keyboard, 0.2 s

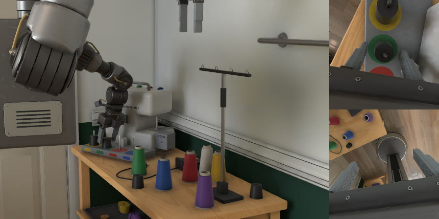R 68 5 1311, 0 100 0, 27 0 -96, 110. L -245 476 2029, -24 94 24, 71 0 70, 63. Base. Camera 544, 0 17 99, 100 0 0

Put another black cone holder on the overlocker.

L> r4
